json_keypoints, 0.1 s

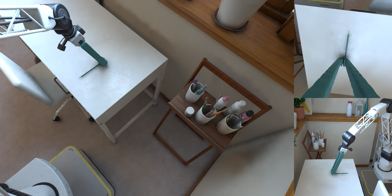R 820 339 29, 33 0 -94, 0 100 0, 0. Camera 536 -279 873, 33 27 -91, 70 -71 5
{"arm": {"points": [780.4, 338.6, 142.1, 819.8, 328.6, 28.7, 819.8, 348.6, 28.7]}}

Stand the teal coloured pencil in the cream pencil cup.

{"arm": {"points": [751.8, 339.2, 143.0, 790.9, 328.9, 29.5, 791.0, 349.4, 29.5]}}
